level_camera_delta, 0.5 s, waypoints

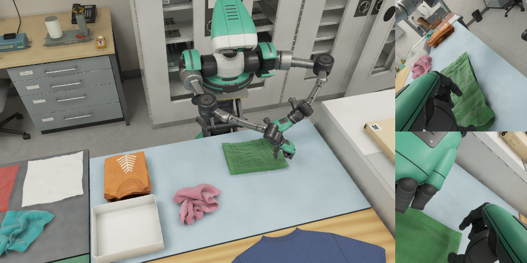R 404 1213 1022, -6 100 -1, 98 6 16, 28, tips 15 17 124, 15 77 126, 6 43 75, -10 40 67, -21 39 60. L 378 1216 1159, -17 99 -4, 96 17 23, 37, tips 15 -10 124, 15 -82 125, 6 -43 74, -10 -40 66, -21 -39 59. Base. Camera 2077, 0 71 70, 100 1 0

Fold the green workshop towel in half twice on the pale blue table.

R437499498502500494504t500498500i500502500m500500500r500500500l500500500 L443500486503502487491t500494501i501505500m500500500r500500499l501500500 B500500500
